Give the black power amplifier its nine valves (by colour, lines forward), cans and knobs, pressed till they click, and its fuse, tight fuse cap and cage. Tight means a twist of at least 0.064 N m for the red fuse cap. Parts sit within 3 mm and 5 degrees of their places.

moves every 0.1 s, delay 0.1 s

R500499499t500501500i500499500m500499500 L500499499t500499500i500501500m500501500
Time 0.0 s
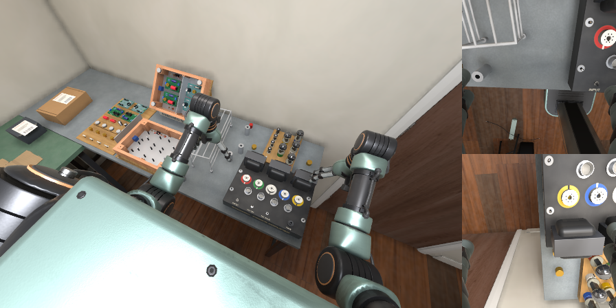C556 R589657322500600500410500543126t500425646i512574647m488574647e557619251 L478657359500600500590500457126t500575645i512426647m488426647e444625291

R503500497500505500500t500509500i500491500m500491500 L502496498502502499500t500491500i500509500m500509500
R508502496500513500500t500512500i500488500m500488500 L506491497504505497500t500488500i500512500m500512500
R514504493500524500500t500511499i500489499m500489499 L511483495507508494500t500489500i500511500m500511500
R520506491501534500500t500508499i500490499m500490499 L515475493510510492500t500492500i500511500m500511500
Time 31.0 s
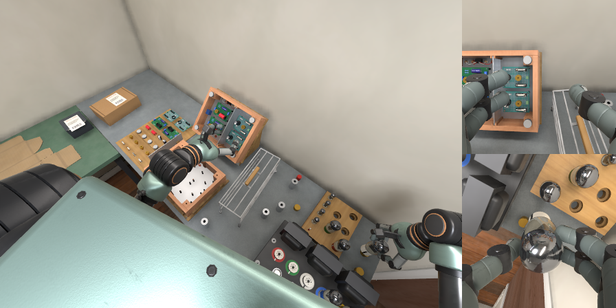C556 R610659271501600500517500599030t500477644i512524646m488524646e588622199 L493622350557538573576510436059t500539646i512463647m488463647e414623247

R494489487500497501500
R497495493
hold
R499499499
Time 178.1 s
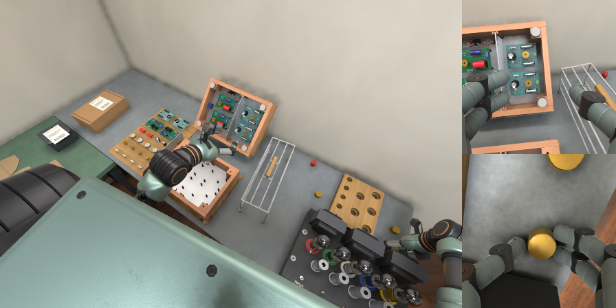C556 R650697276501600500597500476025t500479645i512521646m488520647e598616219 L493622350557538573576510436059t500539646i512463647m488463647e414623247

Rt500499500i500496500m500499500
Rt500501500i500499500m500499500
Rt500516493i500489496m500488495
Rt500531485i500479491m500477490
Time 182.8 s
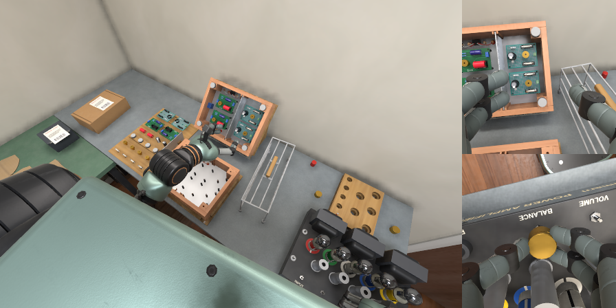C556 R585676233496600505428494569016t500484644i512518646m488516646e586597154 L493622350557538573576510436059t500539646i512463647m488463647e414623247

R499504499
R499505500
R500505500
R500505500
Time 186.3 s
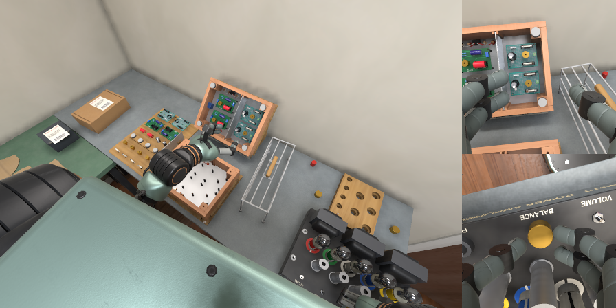C556 R585675234500600501428499570027t500479644i512522645m488523646e579603155 L493622350557538573576510436059t500539646i512463647m488463647e414623247

R503457532502497502500t500495501i500504501m500503500
R503459543504496502500t500496501
R503464551506496502500
R504472557507496501500
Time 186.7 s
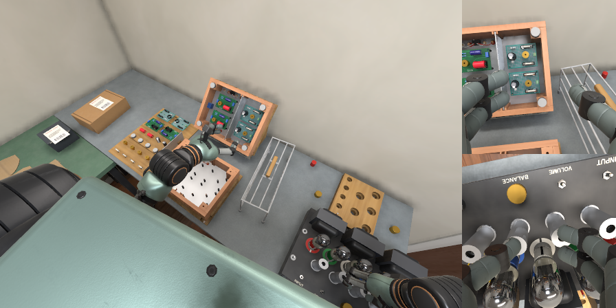C556 R586658249497600505425495566036t500473645i512526647m488526646e588606165 L493622350557538573576510436059t500539646i512463647m488463647e414623247

R506483558507495500500
R508497560507495500500
R511508562506495499500
R512514563503494499500
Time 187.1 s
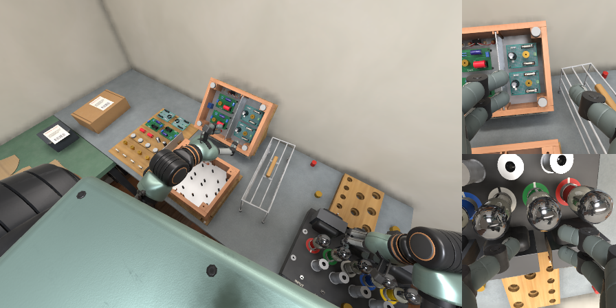C556 R589653273495599514421488560037t500472645i512526647m488527646e576625191 L493622350557538573576510436059t500539646i512463647m488463647e414623247

R511517564500494499500
R509520561497494498500
R508523559495494498500
R506524554494494498500
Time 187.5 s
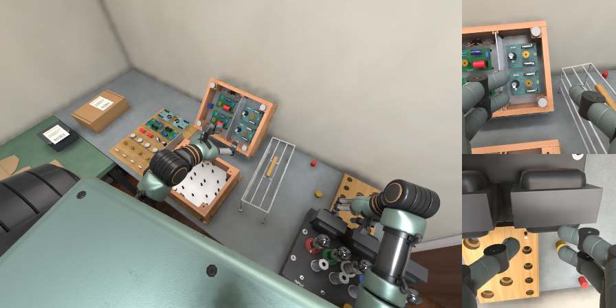C556 R593660299495599512416489553037t500472646i512526647m488527646e565629221 L493622350557538573576510436059t500539646i512463647m488463647e414623246

R505525549495494498500
R504527543496494497500
R504528539496495497500
R502527533497496497500
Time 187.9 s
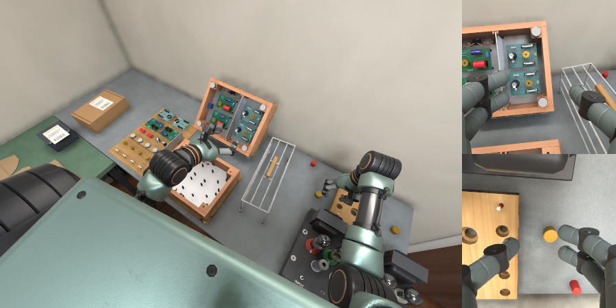C556 R595671320496600504411495545037t500472646i512526647m488527646e564623243 L493622350557538573576510436059t500539646i512463647m488463647e414623246

R500526527498497498500
R499522518499498498500
R499517510499498498500
R500509503
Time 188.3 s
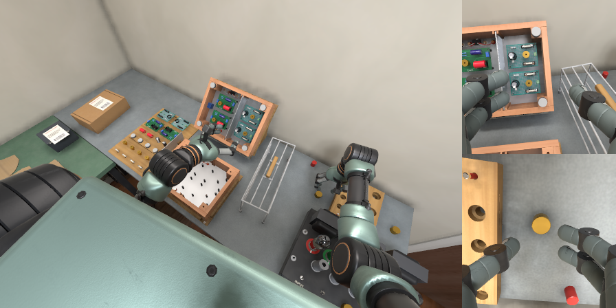C556 R594681330499600500409499541037t500472646i512526647m488527646e566615256 L493622350557538573576510436059t500539646i512463647m488463647e414623246

hold
R501499499
hold
hold
hold
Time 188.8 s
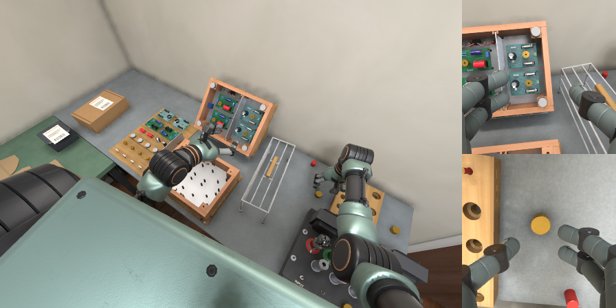C556 R595683331500600499409500541037t500472646i512526647m488527646e566614257 L493622350557538573576510436059t500539646i512463647m488463647e414623246

hold
hold
R501499498
hold
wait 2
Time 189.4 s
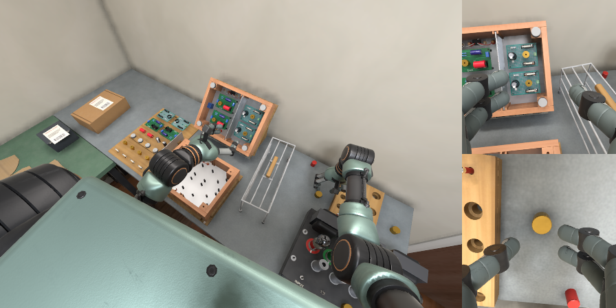C556 R595683331500600499409500541037t500472646i512526647m488527646e566614257 L493622350557538573576510436059t500539646i512463647m488463647e414623246

R499505498
R498513498501501500500
R498521498
R499525499
R500524499
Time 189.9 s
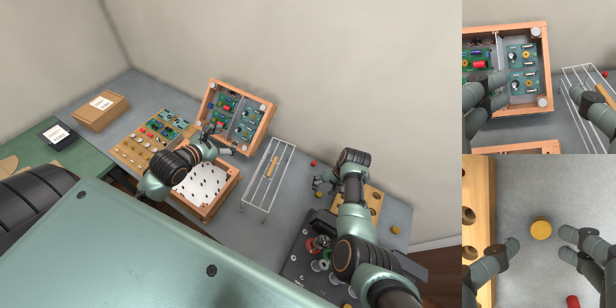C556 R594688330500600500409500542037t500472646i512526647m488527646e566614257 L493622350557538573576510436059t500539646i512463647m488463647e414623246

R500520499t500504500i500496500m500496500
R500513499t500505500i500495500
R500507499t500505500i500495500m500496500
Rt500505500i500495500m500496500
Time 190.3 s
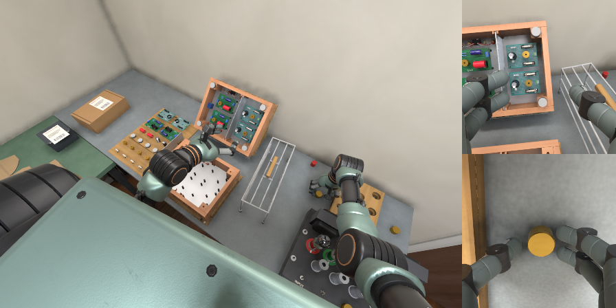C556 R594697330500600500409500542032t500475645i512524647m488524646e568612260 L493622350557538573576510436059t500539646i512463647m488463647e414623246

R500500499t500505500i500495500m500496500
Rt500505500i500495500m500496500
Rt500505500i500495500m500496500
Rt500500499i500500499m500495500
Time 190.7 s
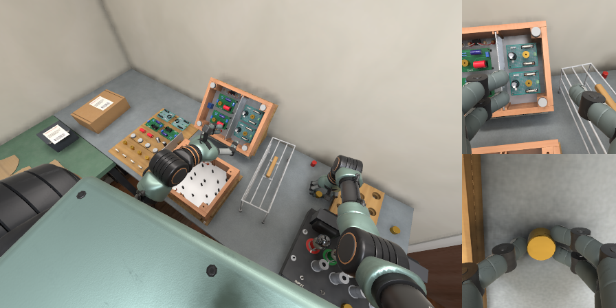C556 R594698330500600500409500542022t500481646i512519647m488520646e568611260 L493622350557538573576510436059t500539646i512463647m488463647e414623246

Rt500508497i500493498m500495499
Rt500524488i500481492m500483493
Rt500537478i500471486m500473487
Rt500538475i500469484m500470484
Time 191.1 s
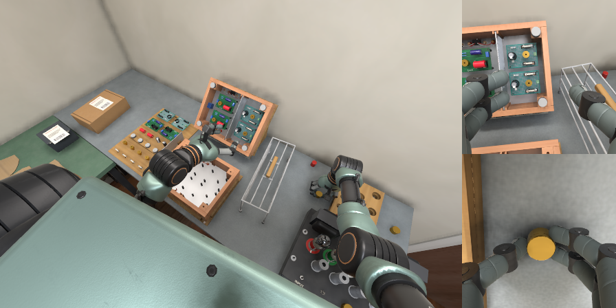C556 R594698330500600500409500542018t500483645i512517646m488518646e568611260 L493622350557538573576510436059t500539646i512463647m488463647e414623246

Rt500536476i500469484m500470484
Rt500535477m500469484
Rt500535478i500468484
R500497499
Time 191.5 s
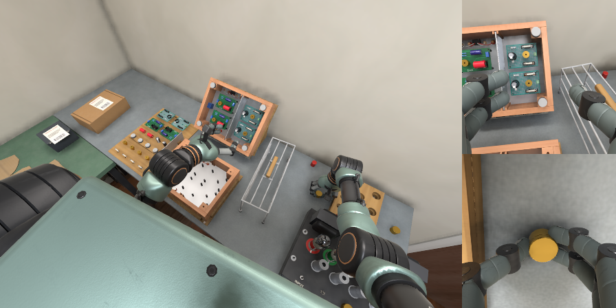C556 R594698330500600500409500542015t500485643i512517646m488518646e568611260 L493622350557538573576510436059t500539646i512463647m488463647e414623246

R500490498
R500481496
R500473492501500501500
R500468488502501501500
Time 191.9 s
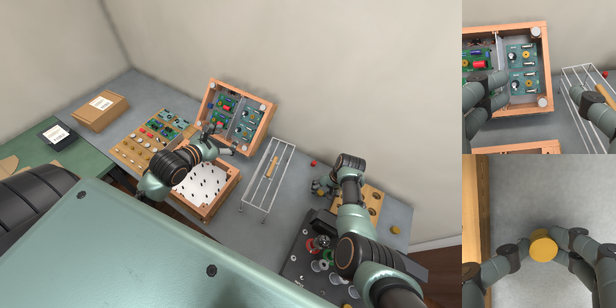C556 R594693330500600500409500542015t500485643i512517646m488518646e567613258 L493622350557538573576510436059t500539646i512463647m488463647e414623246

R499465482503501502500
R498465478503501502500
R497464474504502502500
R496464472505503501500
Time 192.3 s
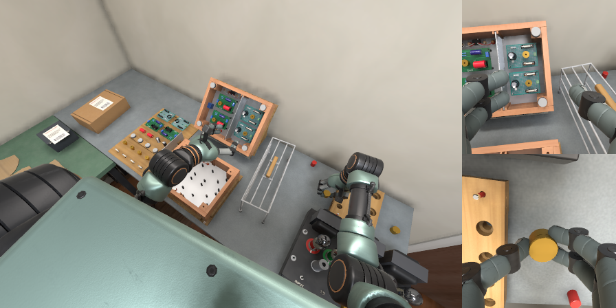C556 R594679322497600505410495543015t500485643i512517646m488518646e564620248 L493622350557538573576510436059t500539646i512463647m488463647e414623246

R494464468505503501500
R492464465505502501500
R490464460506502502500
R489468456507503502500
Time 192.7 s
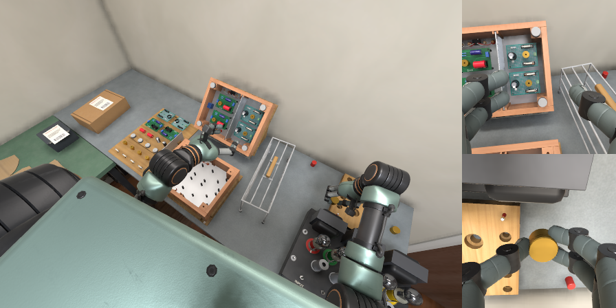C556 R591664309496599513411491545015t500485643i512517646m488518646e560627234 L493622350557538573576510436059t500539646i512463647m488463647e414623246

R485472449507503503500
R482477444506502504500t500534479m500469483
R479482442504502504500
R477487442501502504500
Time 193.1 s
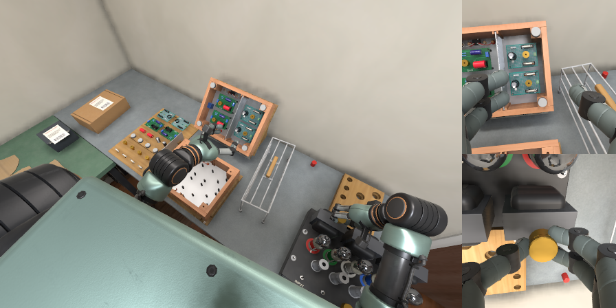C556 R585653289493597522414483547015t500485644i512517646m488518646e561630213 L493622350557538573576510436059t500539646i512463647m488463647e414623246

R476494444498502504500
R478502449495502503500
R482514452492502501500
R486525454490502500500
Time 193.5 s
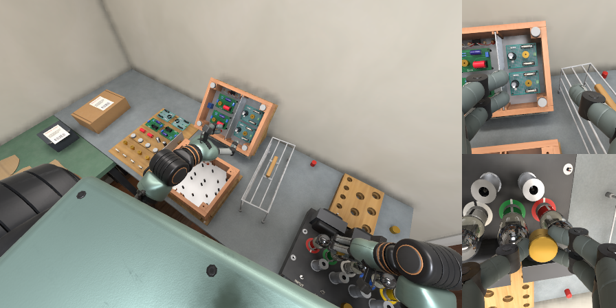C556 R575652266490598519416481551015t500485644i512516646m488517646e563627187 L493622350557538573576510436059t500539646i512463647m488463647e414623247

R489533456490502499500
R491536459492502497500
R493535468494502497500
R495532475496501498500
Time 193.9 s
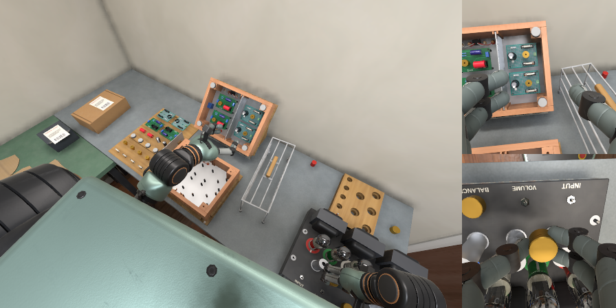C556 R571666248493599507417490555015t500485644i512516646m488517646e554621171 L493622350557538573576510436059t500539646i512463647m488463647e414623247

R497524486498501498500
R499517493
R499509498
hold
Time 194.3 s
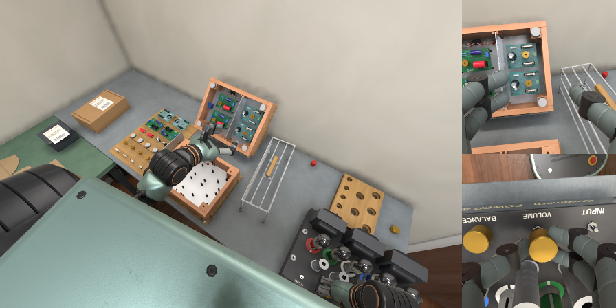C556 R570676243495600504418493556015t500485644i512516646m488517646e547617166 L493622350557538573576510436059t500539646i512463647m488463647e414623247

R500499500
hold
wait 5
R501502501
R502504501499500500500
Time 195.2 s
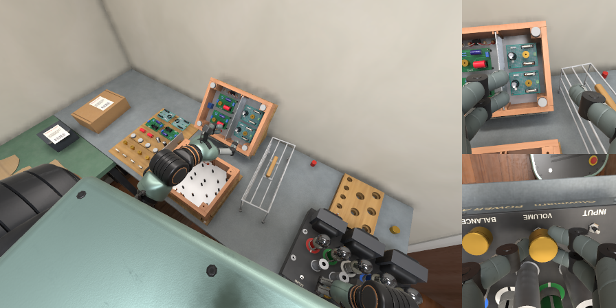C556 R570676243495600504418493556015t500485644i512516646m488517646e547617166 L493622350557538573576510436059t500539646i512463647m488463647e414623247

R501506500t500533480i500468483m500468483
R500507499
R500507499
R500506499
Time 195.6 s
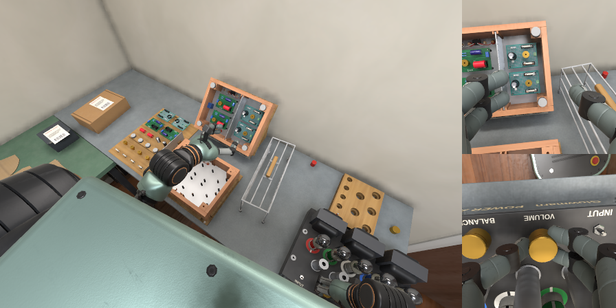C556 R571679243495600503418494557015t500485644i512516646m488517646e546618167 L493622350557538573576510436059t500539646i512463647m488463647e414623247

R500506500
R499506500
R500507500
R500508500
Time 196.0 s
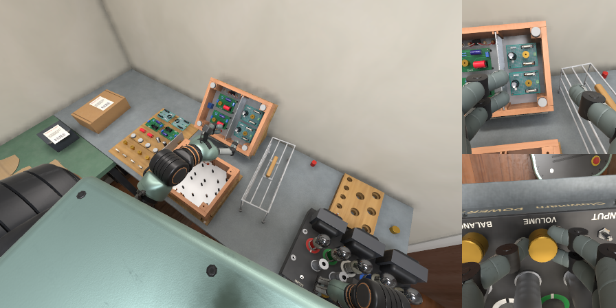C556 R571681243495600503418494557015t500485644i512516646m488517646e545618168 L493622350557538573576510436059t500539646i512463647m488463647e414623247

R500512500
R500518500
R500519500t500536476i500470485m500472486
R501519499499500500500
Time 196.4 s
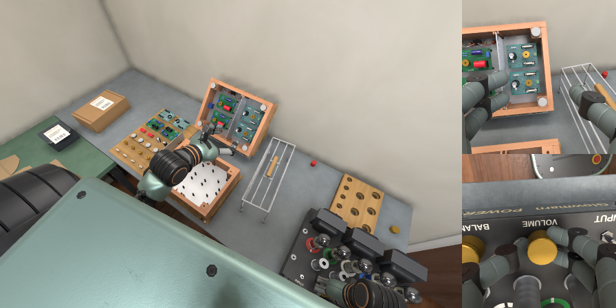C556 R571683244495600504418494556014t500484643i512515645m488516644e546618169 L494622351557537573576510436059t500539646i512463647m488463647e415623248

R501519499
Rt500535479m500472487
hold
R499518499
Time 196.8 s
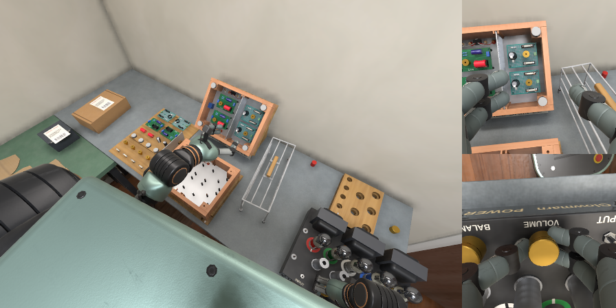C556 R572684244496600504417494556014t500486642i512516645m488517644e546618169 L494622350557537573576510436059t500539646i512463647m488463647e415623247

hold
hold
hold
hold
R499512499
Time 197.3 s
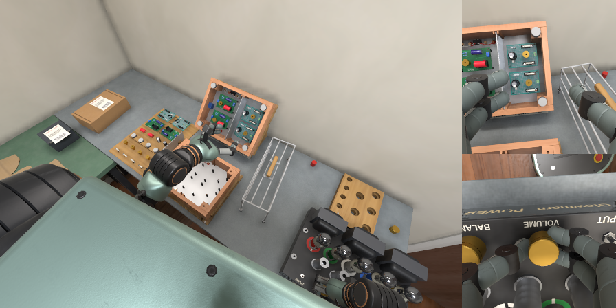C556 R572684245496600504417494556014t500486642i512516645m488517644e546619169 L494622350557537573576510436059t500539646i512463647m488463647e415623247

R500506499
R500501499
R499497499
R499497499
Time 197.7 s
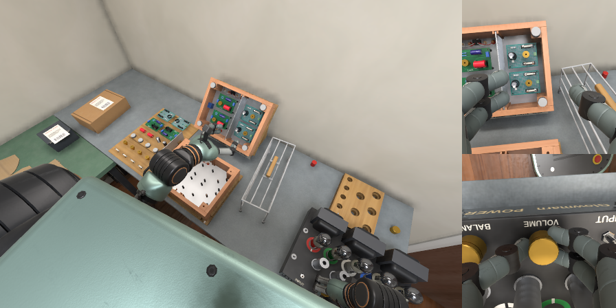C556 R571683244495600503418494556014t500485643i512516645m488517645e545618168 L493622350557538573576510436059t500539646i512463647m488463647e414623247

R499497499
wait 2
R499499499t500527485i500476489m500477490
R499500499t500510496i500491497m500492497
R499500499t500499500i500501500m500501500
Rt500498500i500502500m500502500
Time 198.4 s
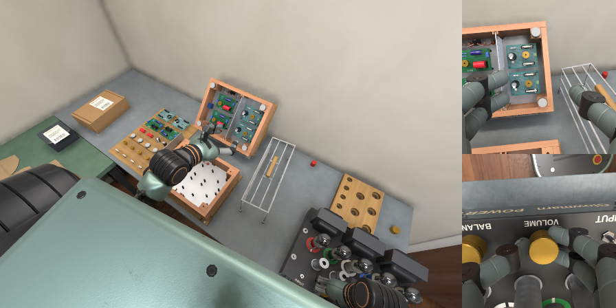C556 R571683244495600503418494556015t500485643i512517646m488518645e545618168 L493622350557538573576510436059t500539646i512463647m488463647e414623247

Rt500497500i500503500m500503500
Rt500497500i500504500m500503500
Rt500494501i500506500m500505500
R500498500t500494501m500505500
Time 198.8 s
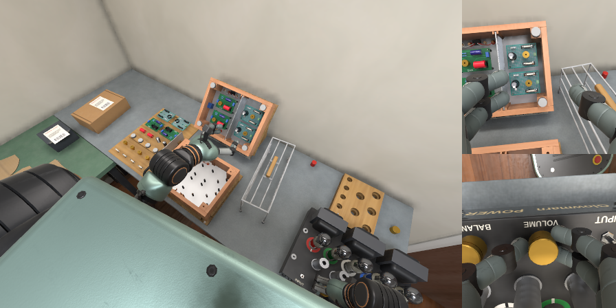C556 R571683244495600503418494556023t500481644i512520646m488521646e545618168 L493622350557538573576510436059t500539646i512463647m488463647e414623247

R500491500499500498500t500495501
R500484500498500496500t500496501m500501500
R502477502497500496500t500498501m500499501
R507472504498500497500t500497501i500502501m500501501
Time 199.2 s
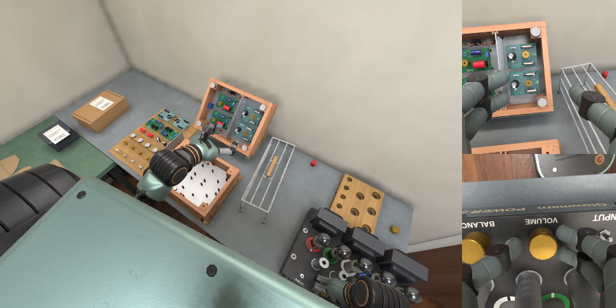C556 R571680244498600502418497556033t500475645i512525646m488526646e542619170 L493622350557538573576510436059t500539646i512463647m488463647e414623247

R517467510i500502500
R525464514500501500500
R532465518501502500500i500501500
R536468520501502500500
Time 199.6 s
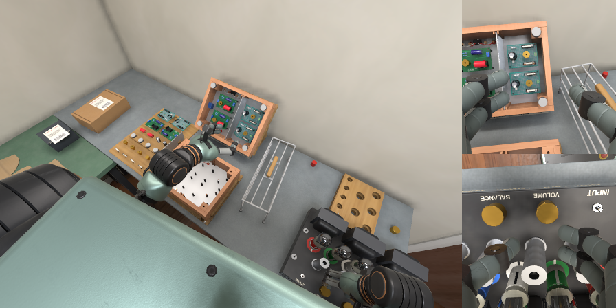C556 R577666248501600500418500557037t500473646i512527647m488526647e554622173 L494622350557537573576510436059t500539646i512463647m488463647e415623247

R539472524501502500500
R540476527
R534485527501500501500
R528493525
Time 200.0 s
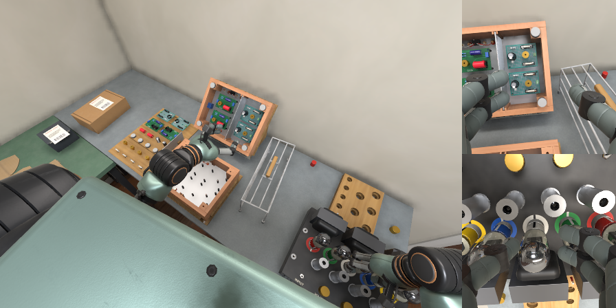C556 R592655257501600502419500559037t500472646i512527647m488527647e584619181 L493622350557538573576510436059t500539646i512463647m488463647e414623247

R520499518
R514500512501500500500
R506500506
hold
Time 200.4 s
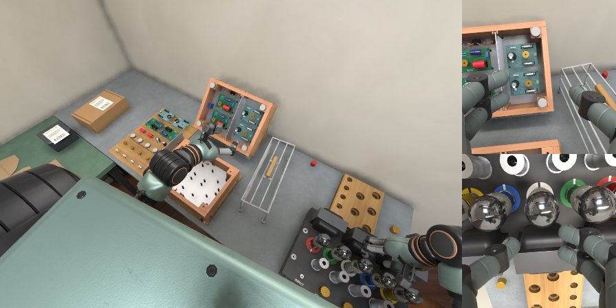C556 R602653265499600502419498559037t500472646i512527647m488527647e591618189 L493622350557538573576510436059t500539646i512463647m488463647e414623247

hold
hold
hold
hold
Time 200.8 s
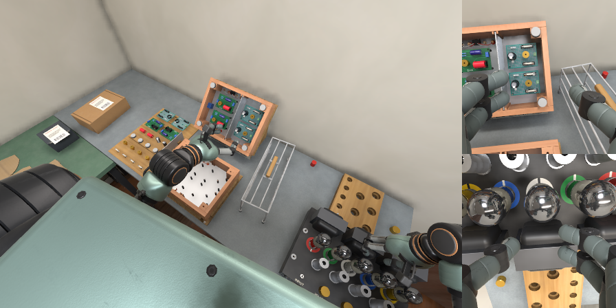C556 R603653266500600503419498559037t500472646i512527647m488527647e591618190 L493622350557538573576510436059t500539646i512463647m488463647e414623247

R499500498
hold
hold
hold
B504500496
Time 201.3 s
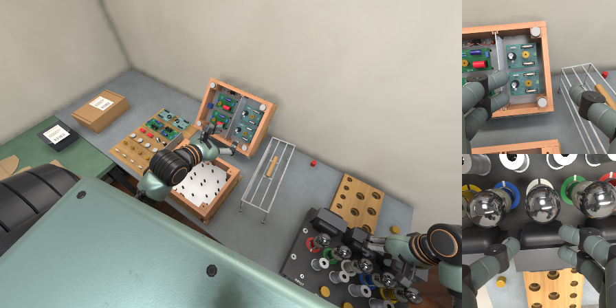C556 R602653266500600503419498559037t500472646i512527647m488527647e591618189 L493622350557538573576510436059t500539646i512463647m488463647e414623247

B516499486
B533497472
R502501504 B546495462
B551494458
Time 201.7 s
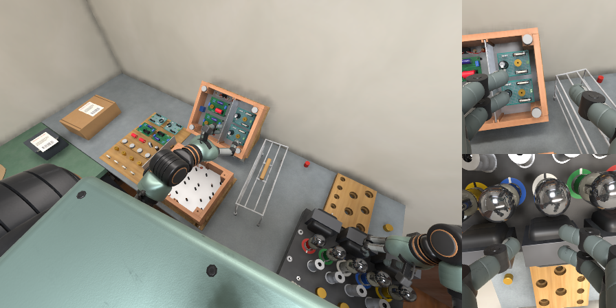C556 R603653267500600504419498559037t500472646i512527647m488527647e592618191 L494622351557537573576510436059t500539646i512463647m488463647e414623246

B546495462
B534496471
B516498485
hold
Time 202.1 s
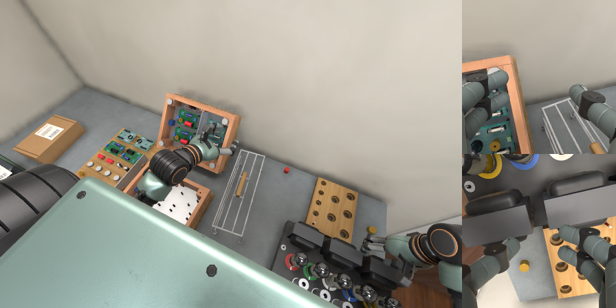C557 R601654264499600502419498559037t500472646i512527647m488527647e589618186 L493623349557538573576510436059t500539646i512463647m488463647e411622242

hold
hold
hold
hold
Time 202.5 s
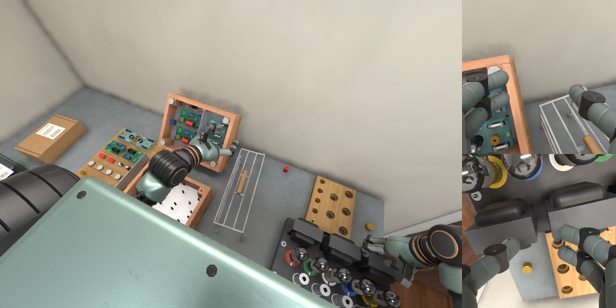C556 R603653267500600503419498559037t500472646i512527647m488527647e593618191 L494622351557537573576510436059t500539646i512463647m488463647e415623248

hold
hold
hold
hold
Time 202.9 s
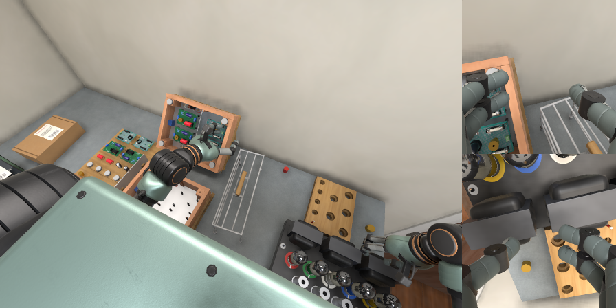C556 R602653266499600503419498559037t500472646i512527647m488527647e590618189 L493622350557538573576510436059t500539646i512463647m488463647e413623246

hold
R506505506500499500500
R514510513499498500500
R524517520499497500500
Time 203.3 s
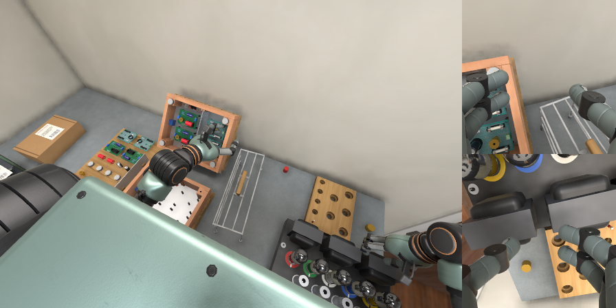C556 R604655268500600503419498558037t500472646i512527647m488527647e591619190 L493622350557538573576510436059t500539646i512463647m488463647e414623247

R531523526498495499500
R538529531499494499500
R540531534499494499500
R541531534500494499500
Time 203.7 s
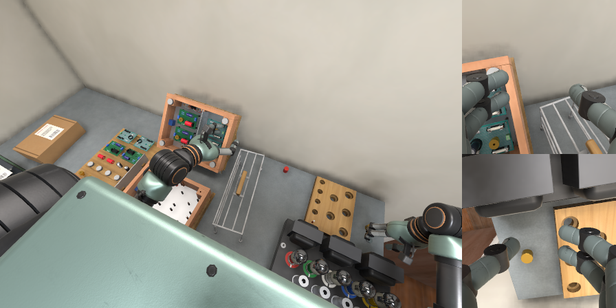C556 R618665279499600500415499552037t500472646i512527647m488527647e589622204 L493622350557538573576510436059t500539646i512463647m488463647e414623247

R538529532500494499500
R534527528500495499500
R527523522500496499500
R518518514
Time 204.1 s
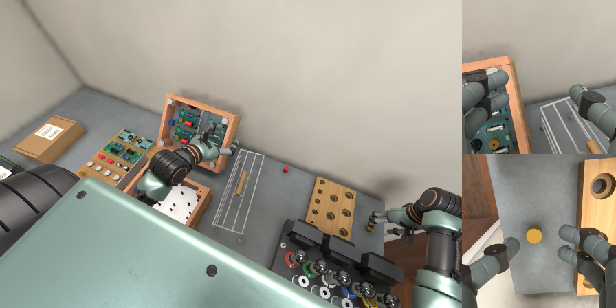C556 R632677291499600499411500546037t500472646i512527647m488527647e591620222 L493622350557538573576510436059t500539646i512463647m488463647e414623246

R511513508501498499500
R505507503
hold
hold
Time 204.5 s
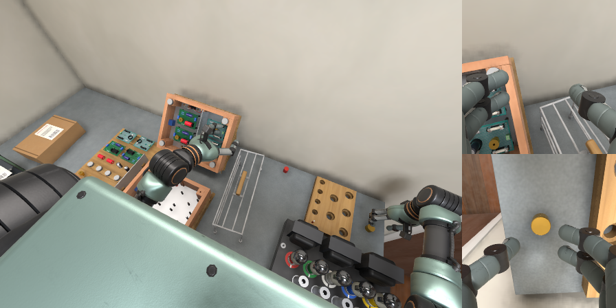C556 R637683295500600500410500543037t500472646i512527647m488527647e592618229 L493622350557538573576510436059t500539646i512463647m488463647e414623246

hold
R499506500
R499513500
R499521500
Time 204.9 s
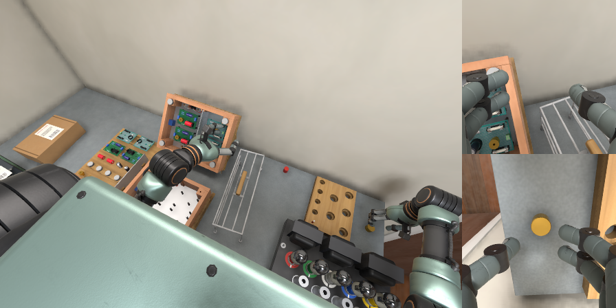C556 R637684295500600500410500543037t500472646i512527647m488527647e592618230 L493622350557538573576510436059t500539646i512463647m488463647e414623246

R500525499
R500525499
R499520499t500504500i500496500m500495500
R499513500t500505500i500495500
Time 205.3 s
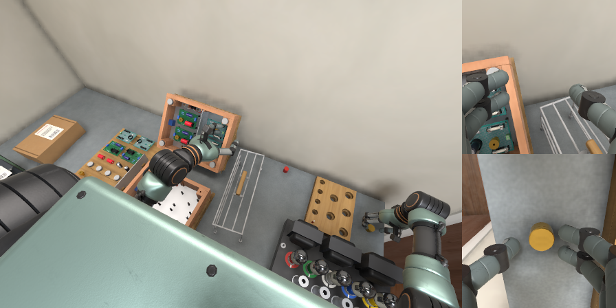C556 R637694295500600500410500543037t500472646i512527647m488526647e591618232 L493622350557538573576510436059t500539646i512463647m488463647e414623246

R499507499t500505500i500495500m500494500
R500502499t500505500i500495500m500494500
Rt500505500i500495500m500494500
Rt500505500i500495500m500494500
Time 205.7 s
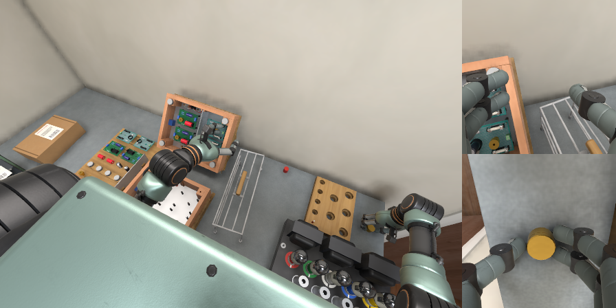C556 R637698295500600500410500543024t500479646i512521647m488520647e591617234 L493622350557538573576510436059t500539646i512463647m488463647e414623246

Rt500501500i500495500m500499500
Rt500502499i500499499m500498499
Rt500517493i500488496m500486495
Rt500531484i500478490m500475489
